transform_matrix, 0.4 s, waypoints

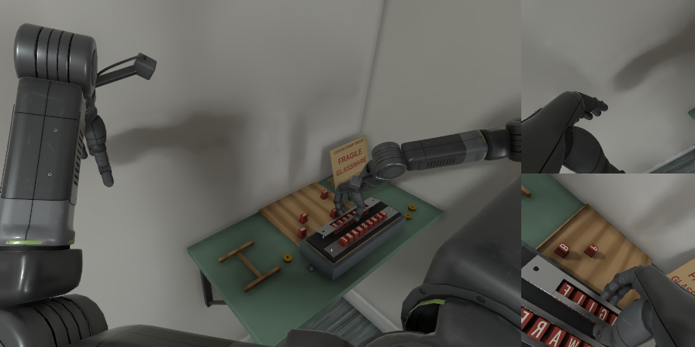R 424 -290 85, -18 -1 -98, 98 0 -18, 32, tips 14 23 124, 24 70 125, 6 70 125, -11 43 56, -22 41 51. L 556 287 414, 0 0 -100, -100 0 0, 96, tips 15 12 123, 21 -106 124, 4 -106 125, -13 -107 122, -28 -104 102. Base. Camera 18 349 704, 66 -51 -56, -61 -79 0
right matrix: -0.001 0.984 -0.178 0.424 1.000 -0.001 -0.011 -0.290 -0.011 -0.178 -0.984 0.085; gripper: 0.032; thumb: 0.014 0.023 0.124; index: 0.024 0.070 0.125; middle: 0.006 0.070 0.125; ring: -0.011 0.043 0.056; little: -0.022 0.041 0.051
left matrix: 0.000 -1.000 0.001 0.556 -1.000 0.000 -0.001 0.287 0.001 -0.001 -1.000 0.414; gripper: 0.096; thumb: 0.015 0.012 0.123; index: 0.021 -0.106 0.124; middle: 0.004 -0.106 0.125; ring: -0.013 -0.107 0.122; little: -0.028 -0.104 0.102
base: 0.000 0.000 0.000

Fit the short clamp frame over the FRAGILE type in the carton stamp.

right matrix: 0.005 0.993 -0.117 0.420 1.000 -0.006 -0.011 -0.291 -0.012 -0.117 -0.993 0.085; gripper: 0.017; thumb: 0.016 0.033 0.123; index: 0.023 0.065 0.124; middle: 0.006 0.065 0.123; ring: -0.010 0.043 0.056; little: -0.021 0.041 0.052
left matrix: 0.000 -1.000 0.001 0.556 -1.000 0.000 -0.002 0.287 0.002 -0.001 -1.000 0.414
